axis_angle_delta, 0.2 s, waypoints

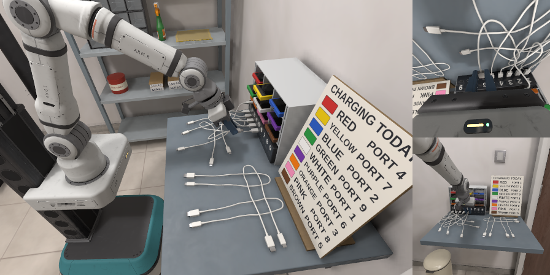R 627 -16 68, 50 1 -86, -2 100 0, 15. Camera 559 -555 508, -3 75 -66, 100 0 -5

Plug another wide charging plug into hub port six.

position: 3.7 0.1 -2.0; rotation: -0.07 -0.09 0.99 4.9; gripper: 0.0
